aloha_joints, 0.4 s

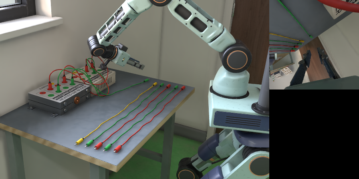R joints -4 47 -10 91 -43 83 -26, 431 -234 111, -51 -71 -48, 74 -65 19, 30. Torso joints 288. Base. Camera 200 1249 640, 15 -90 -40, -98 -18 3
[-0.062, 0.827, -0.176, 1.596, -0.746, 1.451, -0.453, 0.21, 0.288, 0.000, 0.000, 0.000]

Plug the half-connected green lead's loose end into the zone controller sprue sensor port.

[-0.084, 0.950, -0.176, 1.669, -0.873, 1.372, -0.506, 0.21, 0.288, 0.000, 0.000, 0.000]
